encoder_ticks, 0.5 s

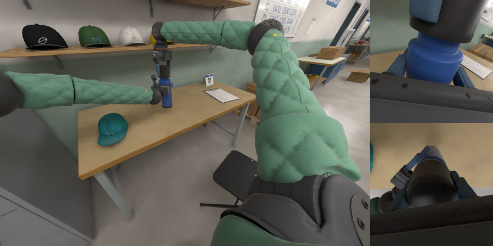R joints -54 133 60 80 113 -91 -165, 876 -424 305, 1 0 -100, 21 -98 0, 72. L joints 105 -4 -115 79 -14 -36 -50, 888 -439 228, 67 -74 0, -74 -67 0, 72. Torso joints 494. Camera 136 -57 508, 66 -47 -59, -58 -81 0
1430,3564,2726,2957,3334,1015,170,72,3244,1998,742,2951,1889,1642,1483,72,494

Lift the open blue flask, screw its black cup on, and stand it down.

1444,3570,2687,2963,3353,1042,461,63,3256,1989,732,2956,1931,1609,1466,62,494
